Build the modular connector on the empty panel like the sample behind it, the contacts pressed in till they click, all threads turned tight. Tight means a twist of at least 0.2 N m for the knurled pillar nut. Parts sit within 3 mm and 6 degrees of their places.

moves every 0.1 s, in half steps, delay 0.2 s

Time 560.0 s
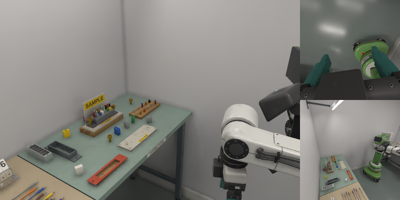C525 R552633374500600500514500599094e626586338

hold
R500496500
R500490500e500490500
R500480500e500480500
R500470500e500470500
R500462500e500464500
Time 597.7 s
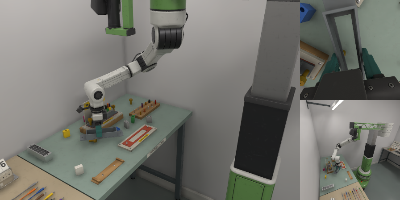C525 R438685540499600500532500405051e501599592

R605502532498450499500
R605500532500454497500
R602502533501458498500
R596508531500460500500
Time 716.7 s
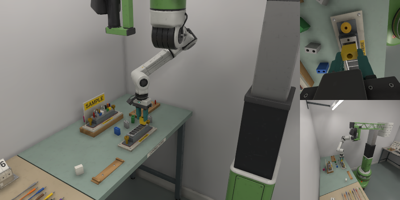C525 R489680565500600501584500446033e549575599

R500506503
R502506501
R501508498e505508497
R501508498e504510495
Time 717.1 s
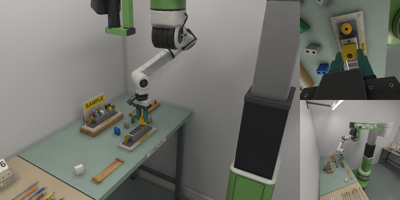C525 R489681566500600501584500446033e549576599

R500510500e502510497
R500510500
R500510500
R500510500
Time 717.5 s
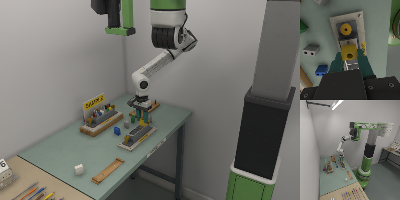C525 R489683566500600501584500446033e549578598

R500510500
R500510500
R500510500
R500510500
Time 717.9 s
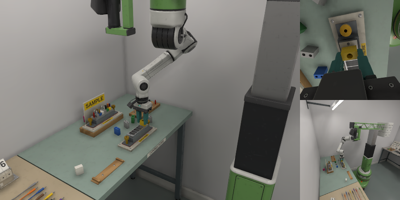C525 R489686566500600501584500446033e549579598

R500510500
R500510500
R500508500
R500508500
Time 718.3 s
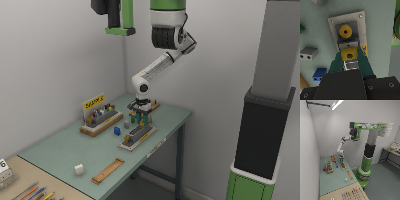C525 R489688566500600501584500446033e548581597

R500508500
R500500500
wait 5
R500500500500500500510
R500500500500500500509
hold
hold
hold
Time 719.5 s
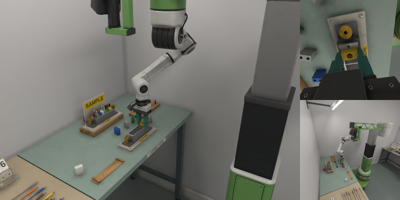C525 R489689566500600501584500446033e548581597

hold
R500498500
R500486500
R499470502500502500500
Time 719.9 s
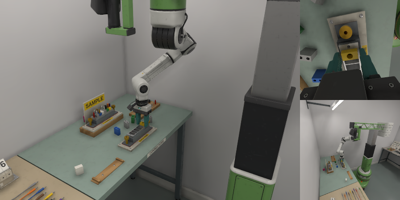C525 R489689566500600501584500446042e548581597

R492450517500514500500
R481436536500530500500
R470456560499550502500
R458488579499566502500
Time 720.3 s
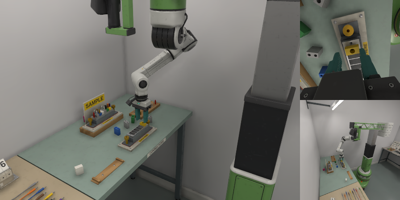C525 R487679570500600501578500437042e550575599

R455514585500576500500e499540489
R455526582500578500500e490552487
R459532580500574500500e480550489
R461536574500566500500e473548492
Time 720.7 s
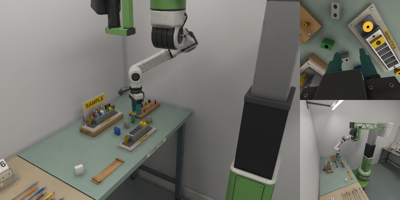C525 R478680587500600500534500406042e550581597

R472536552500550500500
R483530527502530501500
R494516511502514501500
R499506504
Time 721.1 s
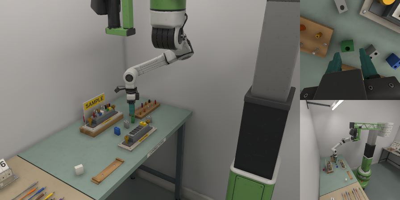C525 R472687599500600499497499400042e545590595

hold
hold
R501506498
R500514500
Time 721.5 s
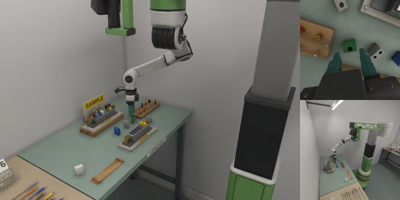C525 R471688599500600500495500400042e545590595

R500524500500502500500
R500532500
R500530500
R498520499
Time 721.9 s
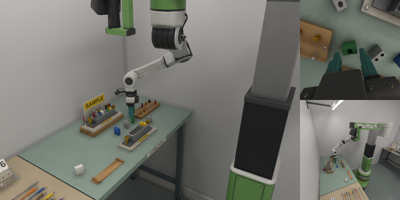C525 R471693599500600499494499400042e543593594

R500508500
hold
hold
hold
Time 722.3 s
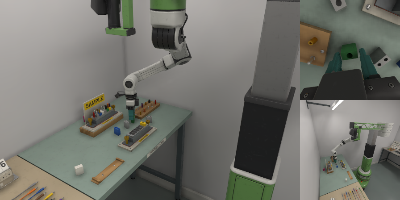C525 R471696599500600500494500400042e542595593

R500500500500500500488
hold
hold
hold
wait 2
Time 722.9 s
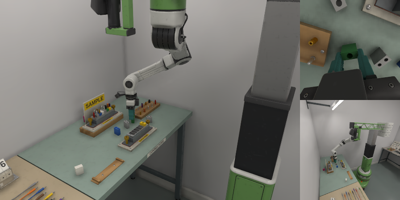C525 R471696599500600500494500400033e542595593

R501490498500500500495
R500476497
R498458483500486500500
R495442458500462500500
R493440435500442500500e498458519
